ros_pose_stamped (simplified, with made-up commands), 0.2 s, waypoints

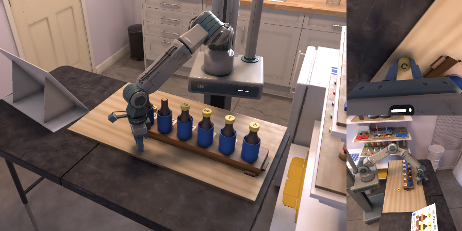R 630 -232 26, 0 0 -100, -88 -48 0, 32. Base. Camera 1541 107 851, -79 -18 -58, -21 98 -1
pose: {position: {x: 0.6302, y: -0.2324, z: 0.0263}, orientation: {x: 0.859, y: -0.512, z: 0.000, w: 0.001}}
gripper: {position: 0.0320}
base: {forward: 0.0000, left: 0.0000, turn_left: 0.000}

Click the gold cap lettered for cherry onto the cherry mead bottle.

pose: {position: {x: 0.6302, y: -0.2324, z: 0.0463}, orientation: {x: 0.859, y: -0.512, z: 0.000, w: 0.001}}
gripper: {position: 0.0008}
base: {forward: 0.0006, left: 0.0000, turn_left: -0.001}
